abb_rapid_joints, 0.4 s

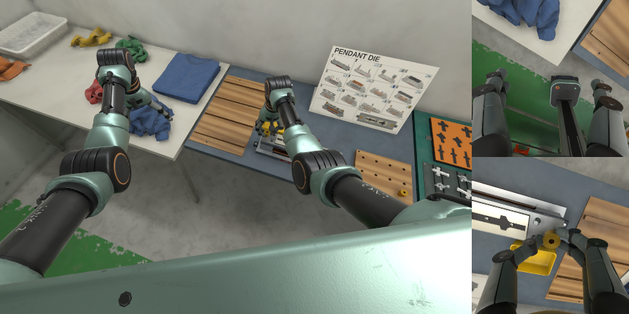R joints 39 -3 50 -2 -90 -78, 617 -210 116, 0 0 -100, 18 98 0, 18, tips 0 -18 145, 12 16 146, -12 18 146. L joints 51 0 49 0 -100 90, 658 238 218, 0 0 -100, 0 -100 0, 126, tips 0 75 145, 12 -74 147, -12 -74 147. Torso joints 863. Base. Camera 123 -9 807, 49 -7 -87, -14 -99 0
T_ROB_R: MoveAbsJ [39.5,-2.8,50.4,-2.1,-89.7,-77.6], vmax, fine, tool0;
T_ROB_R: g_MoveTo 17.7;
T_ROB_R: Set_thumb [0.0,-17.8,144.8];
T_ROB_R: Set_index [11.5,16.3,145.6];
T_ROB_R: Set_middle [-11.5,17.6,146.4];
T_ROB_L: MoveAbsJ [50.7,0.0,48.9,0.0,-99.6,90.0], vmax, fine, tool0;
T_ROB_L: g_MoveTo 126.1;
T_ROB_L: Set_thumb [0.0,75.1,145.5];
T_ROB_L: Set_index [11.5,-74.1,146.5];
T_ROB_L: Set_middle [-11.5,-74.1,146.5];
Set_torso [862.5];
Set_base [0.0,0.0,0.0];

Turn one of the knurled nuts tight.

T_ROB_R: MoveAbsJ [39.0,-2.9,51.1,-2.2,-89.9,-28.0], vmax, fine, tool0;
T_ROB_R: g_MoveTo 2.9;
T_ROB_R: Set_thumb [0.0,-6.7,140.8];
T_ROB_R: Set_index [11.5,9.1,143.4];
T_ROB_R: Set_middle [-11.5,8.4,143.6];
T_ROB_L: MoveAbsJ [50.7,0.0,49.0,0.0,-99.6,90.0], vmax, fine, tool0;
Set_base [-0.1,0.0,0.0];
